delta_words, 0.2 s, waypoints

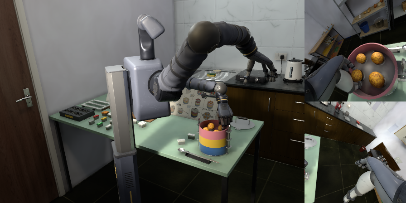R 434 300 1040, 0 100 0, 97 0 26, 96, tips 15 -12 123, 21 106 124, 4 106 125, -13 107 122, -28 104 102. L 350 632 1272, 0 100 0, 1 0 100, 22, tips 16 -21 125, 15 -71 126, 7 -43 69, -9 -41 61, -21 -40 55. Base. Camera 764, -2 33 94, 100 7 0

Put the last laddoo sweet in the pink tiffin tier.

R right 0t500500500 L right 0 open 2t500502500i500499500m500500501r500500500l500500500 B500500500
